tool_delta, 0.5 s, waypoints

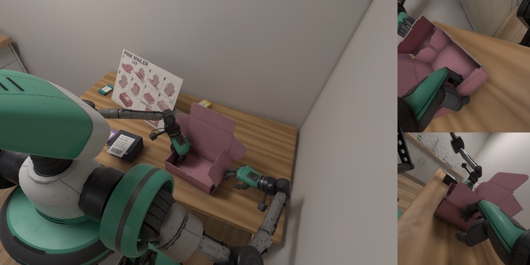R 193 872 512, -37 89 27, -70 -46 54, 33, tips 15 23 124, 24 71 125, 6 71 125, -10 40 66, -22 39 59. L -50 917 663, -17 97 15, -73 -22 64, 5, tips 14 -33 124, 24 -54 124, 6 -52 123, -10 -43 56, -22 -42 51. Base. Camera 937, 5 74 67, 100 -6 0

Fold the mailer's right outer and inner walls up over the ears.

R501518496488501500507t500497500i500501500m501507501r500500500l500500500 L500498504500500500495t499480493i498506498m500501500r500501500l500500501 B500500500
